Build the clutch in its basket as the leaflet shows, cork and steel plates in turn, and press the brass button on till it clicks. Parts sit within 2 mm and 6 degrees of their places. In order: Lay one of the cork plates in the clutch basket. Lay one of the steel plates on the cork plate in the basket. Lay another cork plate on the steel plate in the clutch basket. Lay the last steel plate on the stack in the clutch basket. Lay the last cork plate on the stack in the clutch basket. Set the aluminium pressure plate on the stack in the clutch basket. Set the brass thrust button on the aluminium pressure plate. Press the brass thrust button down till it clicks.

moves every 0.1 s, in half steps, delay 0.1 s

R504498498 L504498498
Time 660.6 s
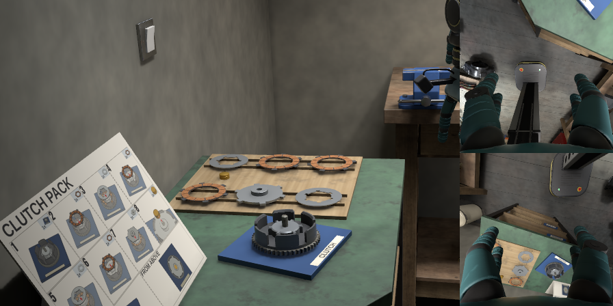C519 R620577594500600500509500400112t519434631i519566631m481566631r481434631e692533618 L593593513500600500491500600112t519566631i519434631m481434631r481566631e615551441

B500498502
B500492509
L501500498 B499484518
R501500503 L501500503 B499475527
B499467535
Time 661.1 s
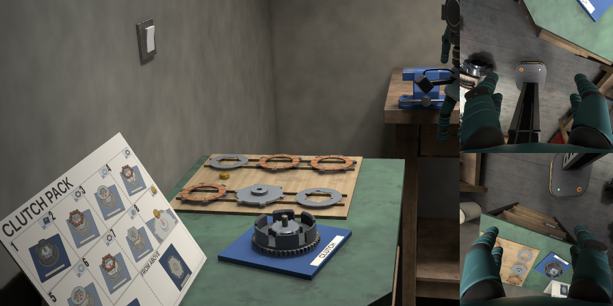C519 R617576595500600500512500401112t519434631i519566631m481566631r481434631e689533621 L592592513500600500488500599112t519566631i519434631m481434631r481566631e616551442

B499460543
L501500503 B499455550
B499450556
B499445561
B500441564
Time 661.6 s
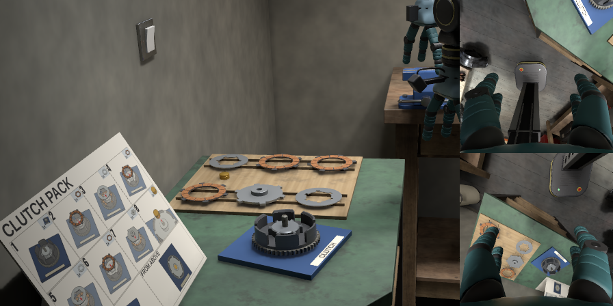C519 R599577604500600500529500404112t519434631i519566631m481566631r481434631e667533640 L589592518500600500471500596112t519566631i519434631m481434631r481566631e625551451

B500439566
B500438567
R501500498 B500439567
B500440566
B500443563
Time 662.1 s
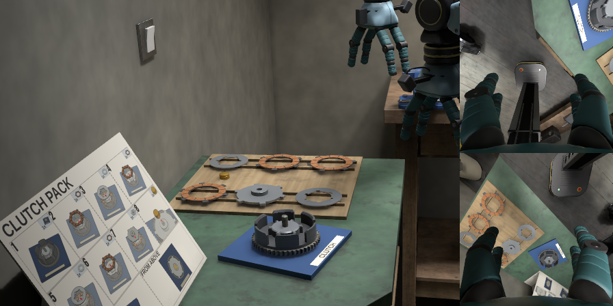C519 R572577610500600500552500414112t519434631i519566631m481566631r481434631e630533660 L584593524500600499449501586112t519566631i519434631m481434631r481566631e635552467

B499447559
B499451553
B499457547
B499463540
B499471533
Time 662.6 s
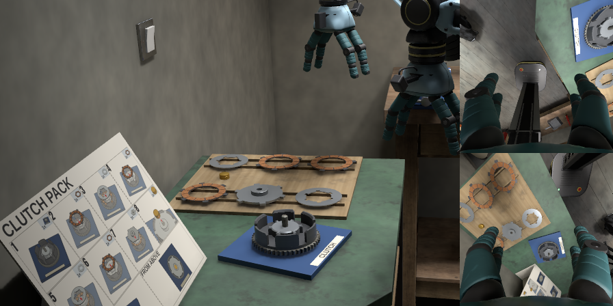C519 R551577609500600500567500426112t519434631i519566631m481566631r481434631e596533671 L578593528500600500433501574112t519566631i519434631m481434631r481566631e640552482

B499479524
B500487514
B500494506
hold
hold
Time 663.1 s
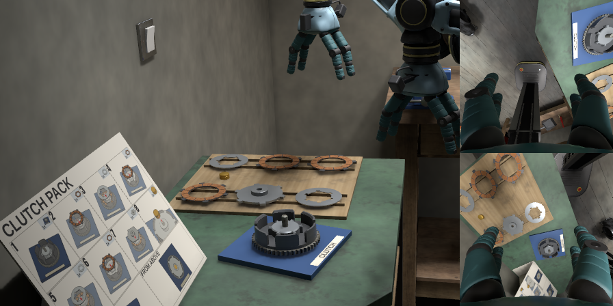C519 R544577608500600500572500431112t519434631i519566631m481566631r481434631e583533673 L577593528500600500428501570112t519566631i519434631m481434631r481566631e641552488

hold
hold
R501502503
R499508509500508500500
R497518519500516500500
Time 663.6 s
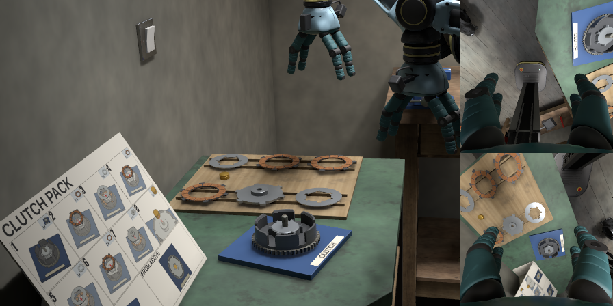C519 R544577608500600500572500430112t519434631i519566631m481566631r481434631e583533673 L577593528500600500428501570112t519566631i519434631m481434631r481566631e641551488

R492532535500526500500
R487548551500534500500
R478566572500540500500
R473580587502542501500e548512518
R471590595502542501500e541522521
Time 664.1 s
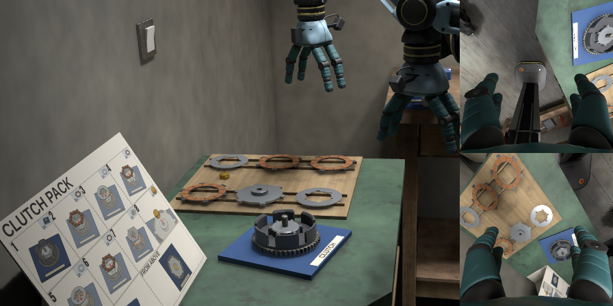C519 R541586617501600499556499417112t519434631i519566631m481566631r481434631e589532675 L577593528500600500428500570112t519566631i519434631m481434631r481566631e641551488

R470594599502542501500e533522519
R468594598502542501500e524512511
R468594598502542501500e516504505
R468594598503542502500e505504503
R469594601503542502500
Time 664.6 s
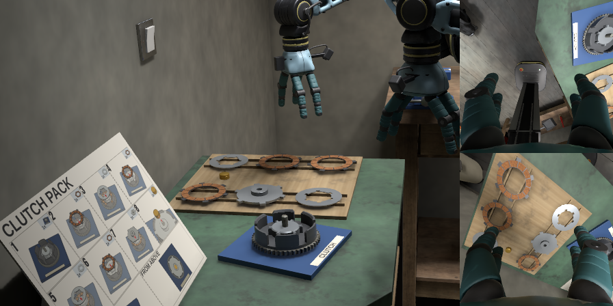C519 R533606637501600499529498404112t519434631i519566631m481566631r481434631e596536678 L577593528500600500428500570112t519566631i519434631m481434631r481566631e641552488

R469596601503542502500
R470598599503542502500
R470600597503542502500
R470600592503542502500
R475590581502542501500
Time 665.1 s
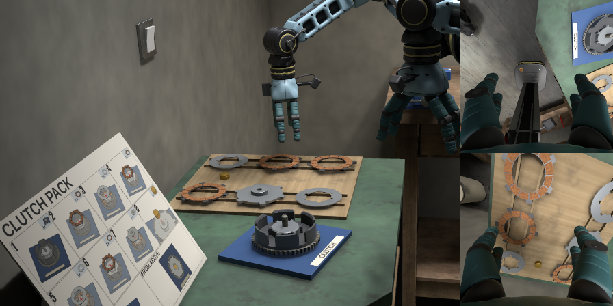C519 R526626657501600499499499400112t519434631i519566631m481566631r481434631e593538678 L577593528500600500428500570112t519566631i519434631m481434631r481566631e641551488

R479578567502540501500
R486558548503534502500
R492540531503526502500
R498522515503516502500
R500508507
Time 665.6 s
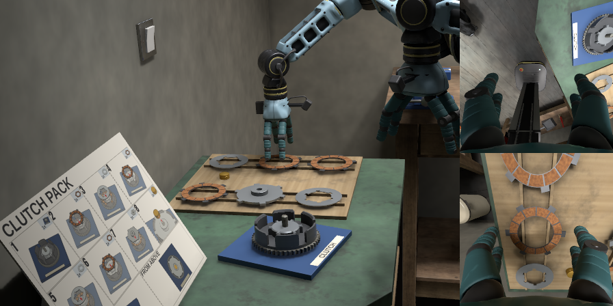C519 R522640668501600500475500403112t519434631i519566631m481566631r481434631e586542678 L577593528500600500428501570112t519566631i519434631m481434631r481566631e641551488

hold
hold
R503498499499500502500
hold
hold
hold
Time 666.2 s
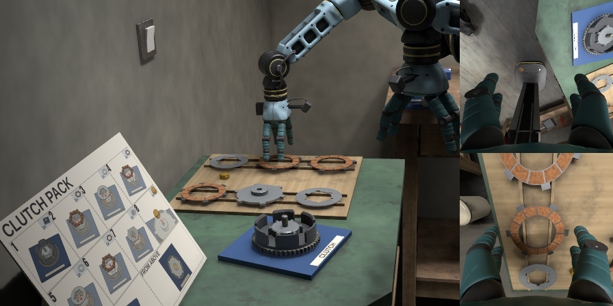C519 R522641669500600500473500404112t519434631i519566631m481566631r481434631e585543678 L577593528500600500428501570112t519566631i519434631m481434631r481566631e641551488

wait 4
R504498500
hold
hold
R501514498
R501530498
R501538498
R501536498
R503526499
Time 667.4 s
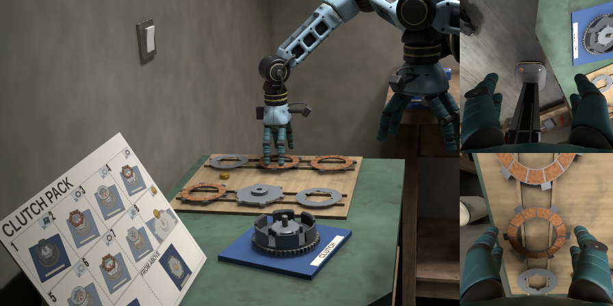C519 R522645668500600500473500404112t519434631i519566631m481566631r481434631e583544678 L577593528500600500428500570112t519566631i519434631m481434631r481566631e641551488

R503516499t500506500i500494500m500494500r500506500
R503508499t500505501i500497501m500497501r500503501
R503506499t500505502i500492503m500492503r500508503
Rt500504500i500496500m500496500r500504500
Rt500502499i500498499m500498499r500502499
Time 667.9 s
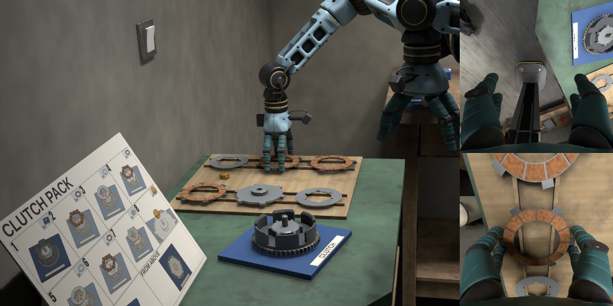C519 R522649668500600500473500404107t519439632i519562632m481562632r481438632e581545677 L577593528500600500428501570112t519566631i519434631m481434631r481566631e641551488

Ri500500498m500500498
Rt500502499i500498499m500498499r500502499
Ri500497499m500497499r500503499
R503496499t500503501i500496501m500496501r500504501
R503490499500498500500t500506501i500491502m500490502r500509502
R503480495500494500500t500510502i500486503m500485503r500514503
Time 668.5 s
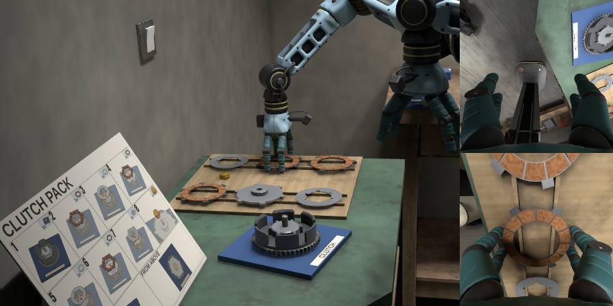C519 R522649668500600500473500404098t519443631i519557631m481558631r481443631e581545677 L577593528500600500428501570112t519566631i519434631m481434631r481566631e641551488

R502462485500488500500r500514502
R502448471500482500500
R500440441500478500500t500508501e512488500
R498442409500476500500
R497454385500476500500
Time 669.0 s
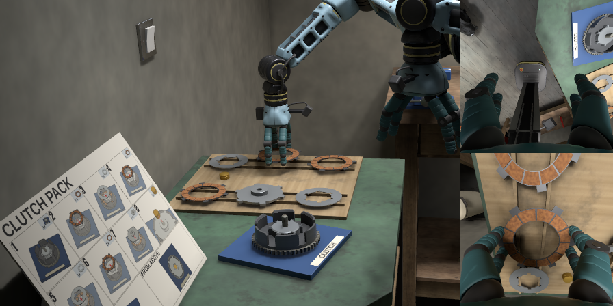C519 R522642664500600500481500402095t519445632i519556632m481556632r481444632e584542677 L577593528500600500428501570112t519566631i519434631m481434631r481566631e641551488

R499466371500478500500
R497478366498478499500
R497484363498476499500
R497486363498476499500e441536481
R498486364497476501500e435544475
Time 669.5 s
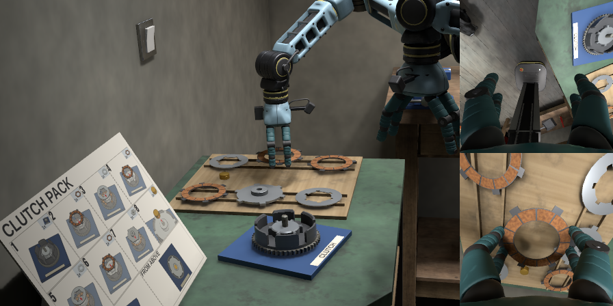C519 R521635639500600501498501400095t519445632i519556632m481556632r481444632e578543675 L577593528500600500428501570112t519566631i519434631m481434631r481566631e641551488

R497484363499478502500e431550471
R500484362499478502500e426558463
R500484362499478502500
R498486361497476501500
R497488363498476499500
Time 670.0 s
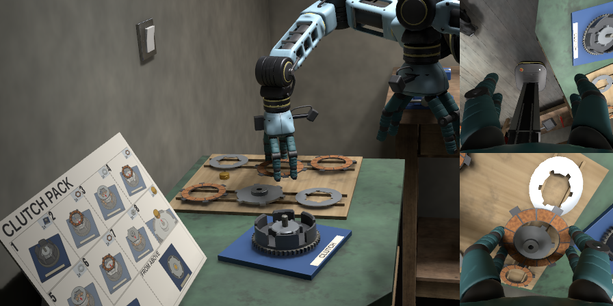C519 R520632610500600501514501401095t519445632i519556632m481556632r481444632e564553669 L577593528500600500428501570112t519566631i519434631m481434631r481566631e641551488

R497490363498476499500
R497492363499478502500
R500494362499478502500
R500498362499478502500
R498498364499476502500
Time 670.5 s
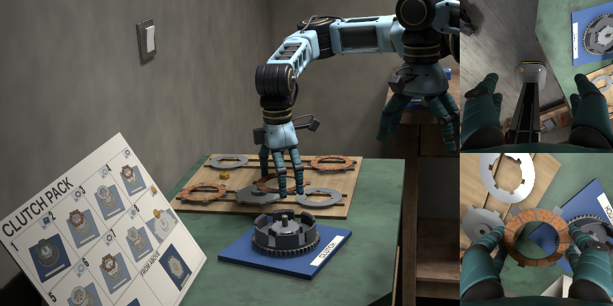C519 R519631582501600500530500405095t519445632i519556632m481556632r481444632e548569652 L577593528500600500428501570112t519566631i519434631m481434631r481566631e641551488

R499500379499476502500
R500500396499476502500
R502500426499482502500
R502500449499486502500
R502498475
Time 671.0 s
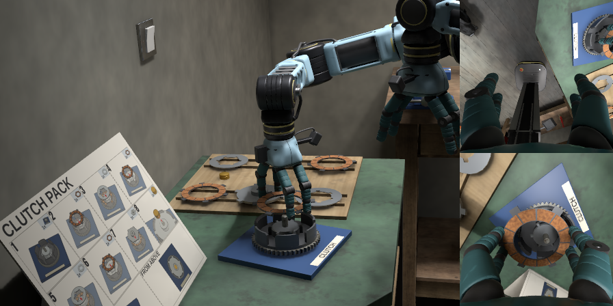C519 R518631558501600501545500411095t519445632i519556632m481556632r481444632e541580631 L577593528500600500428501570112t519566631i519434631m481434631r481566631e641551488

R502498489499496502500
hold
hold
hold
hold
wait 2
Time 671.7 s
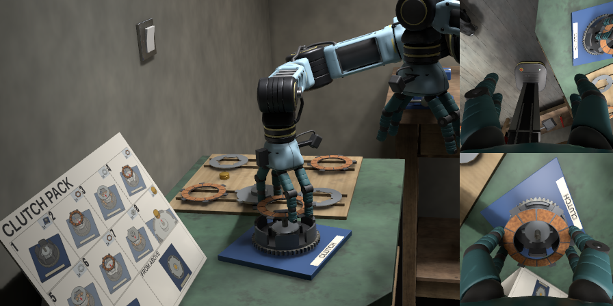C519 R518631555501600500548500413095t519445632i519556632m481556632r481444632e541580628 L577593528500600500428501570112t519566631i519434631m481434631r481566631e641551488

R502510497
R502522494
R502528494500498500500
R501526498
R503518499
R503510502
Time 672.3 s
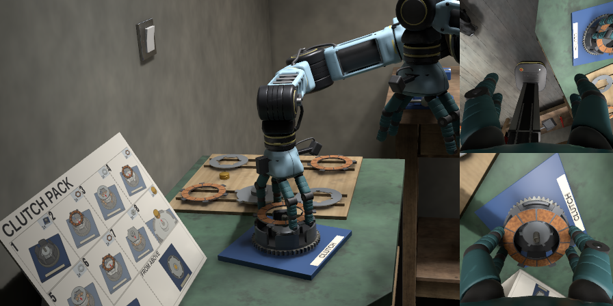C519 R518635554501600500549500413095t519445632i519556632m481556632r481444632e541582627 L577593528500600500428501570112t519566631i519434631m481434631r481566631e641551488

hold
Rt499506501i501491502m501490502r501510502
R503498499t500502501i500497501m500497501r500503501
R503494499t500499500i500501500m500501500r500499500
R503492499t500497500i500503500m500503500r500497500
R502490501t500495500i500505500m500505500r500495500
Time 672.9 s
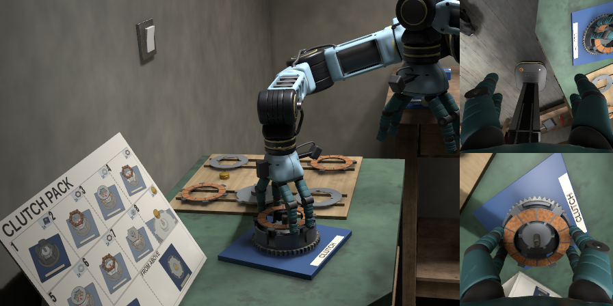C519 R518636554501600500549500413097t519444632i519557632m481558632r481443632e541582627 L577593528500600500428501570112t519566631i519434631m481434631r481566631e641551488

R501482506499504502500t500490500i500508500m500508500r500491500
R499474516500506500500m500506500
R494468539500510500500i500504499r500496499
R489468566500512500500
R481476597500514500500
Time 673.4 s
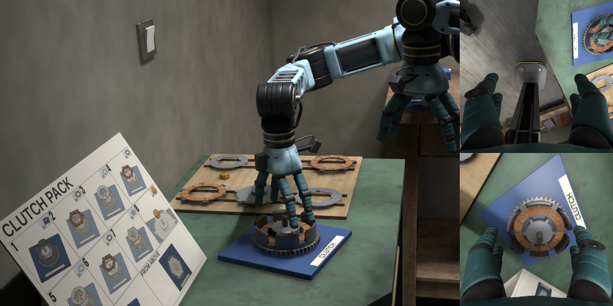C519 R517633556500600500547500412112t519434632i519565632m481566632r481434632e541581629 L577593528500600500428501570112t519566631i519434631m481434631r481566631e641551488

R475484622500514500500
R473492637500514500500
R472498641500514500500
R471502643503514499500
R469506642503514499500
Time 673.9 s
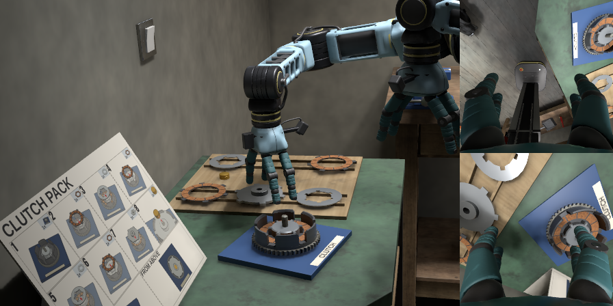C519 R512630580500600499538499407112t519433632i519566631m481566632r481435631e547572649 L577593528500600500428501570112t519566631i519434631m481434631r481566631e641551488

R469508642503514499500
R471508643500514500500
R470508644500516500500
R470510644500516500500e542456538
R470510644502516501500e536468530
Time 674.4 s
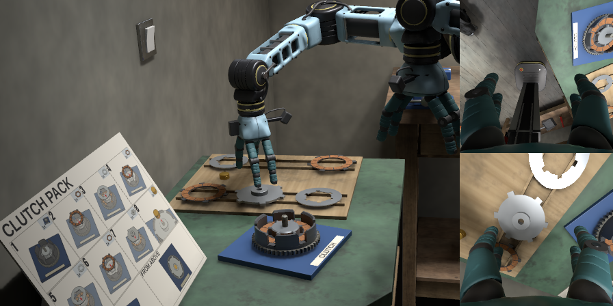C519 R505632609501600499528499404112t519433632i519566631m481566632r481434631e557559663 L577593528500600500428500570112t519566631i519434631m481434631r481566631e641551488

R469510642502514501500e532478525
R471512643502514501500
R471512643502514501500
R471512643502514501500
R471512643502514501500
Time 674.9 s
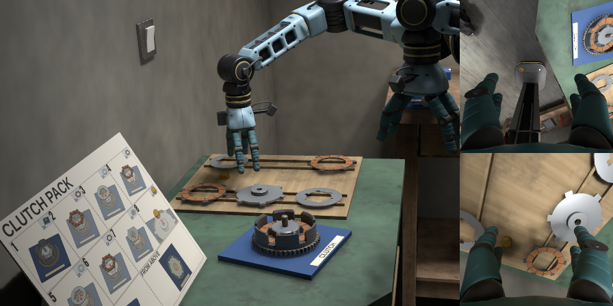C519 R498635638501600499518499402112t519433632i519566631m481566632r481434631e564553669 L577593528500600500428500570112t519566631i519434631m481434631r481566631e641552488

R471514643502514501500
R472516638502516501500
R474520623502516501500
R480522603502514501500
R486520574503512502500
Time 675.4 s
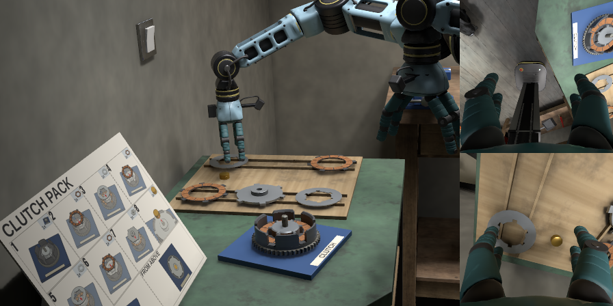C519 R492638665501600499509499400112t519433632i519566631m481566632r481434631e563555668 L577593528500600500428500570112t519566631i519434631m481434631r481566631e641552488

R492514550503508502500
R497508527
hold
hold
R503500499500502500500
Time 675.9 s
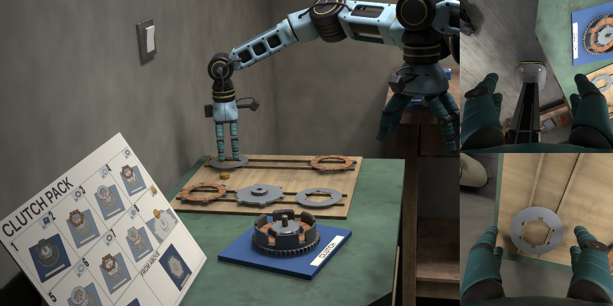C519 R489641678500600500502500400112t519433632i519566631m481566632r481434631e560559666 L577593528500600500428500570112t519566631i519434631m481434631r481566631e641552488

hold
hold
hold
R502514497
R502528497
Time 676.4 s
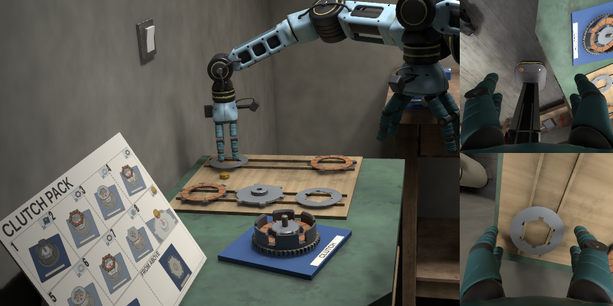C519 R489642678500600500501500400112t519433632i519566631m481566632r481434631e560559666 L577593528500600500428501570112t519566631i519434631m481434631r481566631e641552488

R502538497
R501534498
R503524499
R503514499t500506499i500494500m500494499r500505500
R503508499t500511499i500490500m500490499
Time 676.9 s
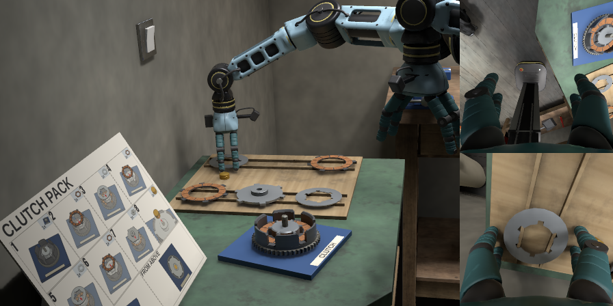C519 R489648677501600500501500400112t519434632i519566631m481566632r481435631e558562664 L577593528500600500428501570112t519566631i519434631m481434631r481566631e641552488

R503506499i500495500r500505500
Rt500504500i500496500m500496500r500505500
Ri500497500m500498500r500505500
Rt500504501i500496501m500495501r500504501
Rt500508501i500491502m500489502r500509502
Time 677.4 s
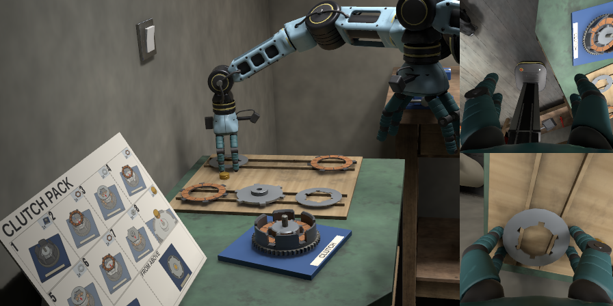C519 R489649677500600500501500400098t519443631i519557631m481557631r481442631e557563664 L577593528500600500428500570112t519566631i519434631m481434631r481566631e641552488

Rt500512501i500485502m500484502r500514503
Rt500510501i500486502
R504492498500498500500t499508501i500489502m500487502r500510502
R505482496t499506501i500492502m500490502r500507502
R507462485500496500500t499505501i500494501m500492501r500505501
R511446471500496500500t500504501i500495501m500494501r500503501
R519438441500494500500m500493501
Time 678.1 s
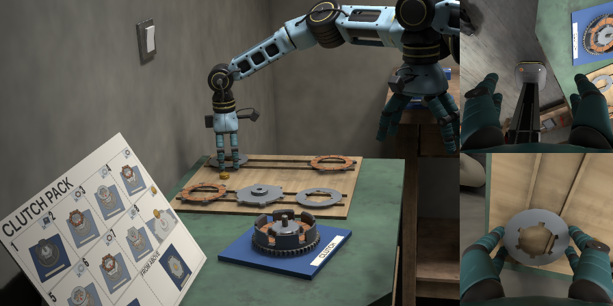C519 R489648677500600500502500400095t519445631i519556632m481556631r481444632e558561665 L577593528501600500428501570112t519566631i519434631m481434631r481566631e641552488

R525440409t500506501i500493501m500492501r500505501e529466521
R529452383500494500500t500507501i500491501m500490501r500508501e524476518
R532466371500494500500t499508502i500490502m500489502r500509502
R534478368498494499500
R535482363498494499500t499507501i500492501m500490501r500507501
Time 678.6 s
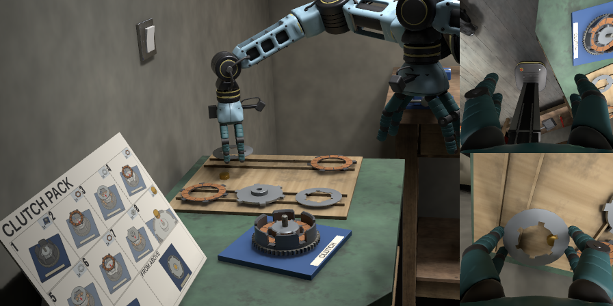C519 R493637659500600501506501400095t519445631i519555632m481555631r481444632e564554669 L577592528501600500428501570112t519566631i519434631m481434631r481566631e641552488

R535484363498494499500t500508501i500490502m500488502r500509502
R536486362498494499500t500510501i500488502m500486502r500511502
R535486363497494501500i500487502m500485502
R535486363497494501500
R535486363497494501500m500486502r500510502
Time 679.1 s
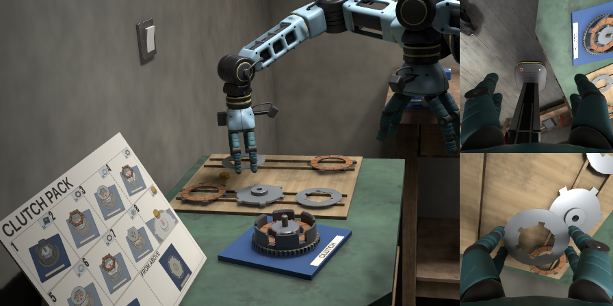C519 R499634631500600501510501401094t519445631i519556632m481555631r481444632e562554668 L577593528501600500428501570112t519566631i519434631m481434631r481566631e641551488

R536486364498494499500
R536486364498494499500t499509501i500488502m500487502r500509502
R535486363498494499500
R535488363498494499500
R535490363500494500500
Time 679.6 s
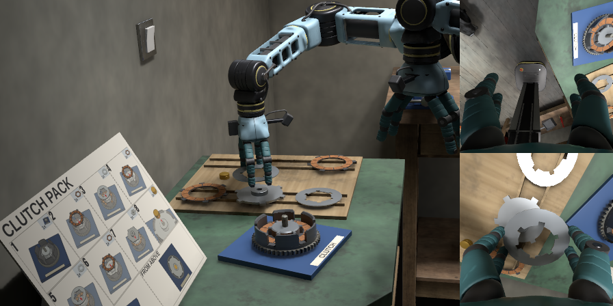C519 R506632603500600500514500401094t519445631i519556632m481555631r481444633e555562661 L577593528500600500428501570112t519566631i519434631m481434631r481566631e641551488

R536492364499494502500
R535494363499494502500e456556413
R536498364497494501500
R535498366498494499500
R531500380500494500500
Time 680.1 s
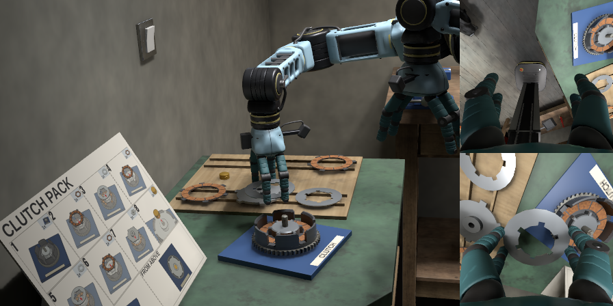C519 R513631575500600500518500402094t519445631i519556632m481556632r481444633e545574645 L577593528500600500428501570112t519566631i519434631m481434631r481566631e641551488

R526500398499494502500
R521498426499494502500
R516498449
hold
R507498488
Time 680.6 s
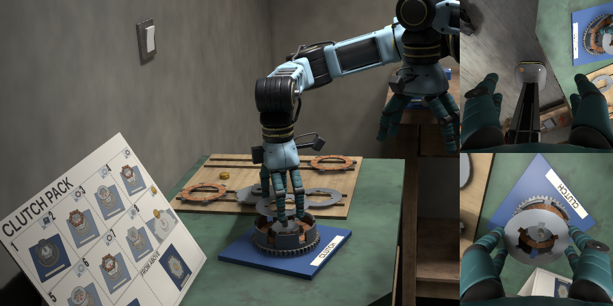C519 R517631556501600500522500402094t519445631i519556632m481556632r481444633e541581628 L577593528500600500428501570112t519566631i519434631m481434631r481566631e641551488

hold
hold
hold
R502510501m500486502r500508501
R502520501
R503528502
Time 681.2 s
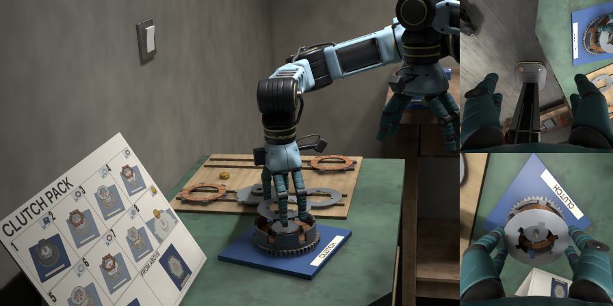C519 R518631554500600500523500403094t519445631i519556632m481556632r481444633e541581627 L577593528500600500428501570112t519566631i519434631m481434631r481566631e641551488

R503526502
R503518499
R503508499i500490501m500487501r500507501
R503502499
Rt500507501i500492501m500491501r500505501
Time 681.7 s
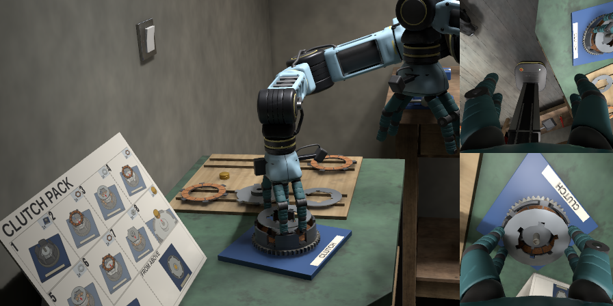C519 R518636554501600500523500403094t519445631i519555632m481555632r481444632e541582627 L577593528500600500428501570112t519566631i519434631m481434631r481566631e641551488

Rt500502501i500497501m500497501r500502501
R504494500t500499500i500501500m500501500r500499500
R504492500t500497500i500503500m500503500r500497500
R503488502500502500500t500495500i500505500m500505500r500495500
R506482506500506500500t500489500i500508500m500510500r500493500
R508474514500510500500t500492500m500508500
